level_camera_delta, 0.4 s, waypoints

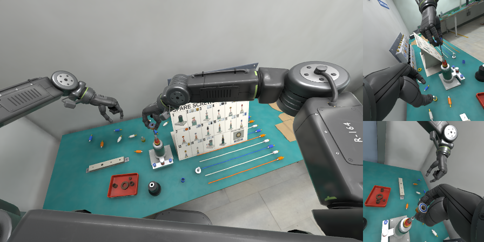R -111 421 302, -7 98 -19, -91 1 41, 14, tips 13 25 104, 20 51 105, 5 53 105, -9 36 47, -18 35 43. L -277 444 358, 13 96 -26, -90 1 -44, 17, tips 13 -19 104, 13 -60 105, 6 -36 62, -9 -34 55, -18 -33 50. Base. Head 4 52. Camera 699, 0 79 61, 100 0 0

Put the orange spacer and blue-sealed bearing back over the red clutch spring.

R500515500500500500486t503525490i498490496m499487493r500500500l501499501 L500499500500500500501t500500500i500501500m500500500r500500500l500500500 B500500500 E500500
